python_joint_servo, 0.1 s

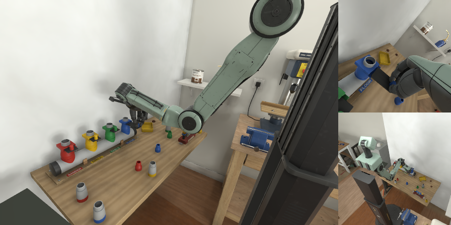R joints 0 20 84 -40 -103 81, 603 -126 163, -4 -3 -100, -1 -100 3, 6, tips 19 44 149, 31 70 150, 8 69 150, -14 52 68. Torso joints 799. Base. Camera 120 588 610, 35 -85 -38, -90 -41 10
arm.servo_j([-0.008, 0.347, 1.468, -0.697, -1.802, 1.407])
arm.gripper.move(0.006)
arm.move_thumb(0.019, 0.044, 0.149)
arm.move_index(0.031, 0.070, 0.150)
arm.move_middle(0.008, 0.069, 0.150)
arm.move_ring(-0.014, 0.052, 0.068)
torso.move(0.799)
base.move(0.000, 0.000, 0.000)

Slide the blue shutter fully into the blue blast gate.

arm.servo_j([-0.003, 0.365, 1.444, -0.689, -1.826, 1.444])
arm.gripper.move(0.000)
arm.move_thumb(0.019, 0.052, 0.147)
arm.move_index(0.030, 0.067, 0.148)
arm.move_middle(0.008, 0.064, 0.148)
